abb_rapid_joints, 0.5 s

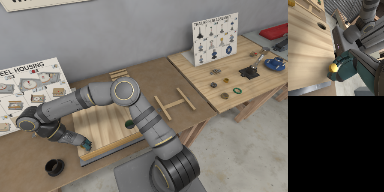R joints -6 63 72 84 -40 108 -145, 301 271 903, 0 0 -100, -66 -75 0, 30, tips 13 18 104, 18 60 105, 3 60 105. Torso joints 517. Base. Camera 9 128 1484, 57 -26 -78, -41 -91 0
MoveAbsJ [-6.2,63.4,72.1,84.2,-40.4,107.7,-145.1], vmax, fine, tool0;
g_MoveTo 29.9;
Set_thumb [13.0,17.8,104.3];
Set_index [17.8,60.2,105.3];
Set_middle [3.4,60.3,105.2];
Set_torso [517.0];
Set_base [0.0,0.0,0.0];

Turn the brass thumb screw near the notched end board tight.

MoveAbsJ [-4.2,63.2,71.7,84.0,-36.5,105.1,-138.6], vmax, fine, tool0;
g_MoveTo 18.1;
Set_thumb [13.1,24.4,103.4];
Set_index [17.8,52.5,104.5];
Set_middle [3.4,53.9,105.2];
Set_base [0.0,-0.2,0.0];
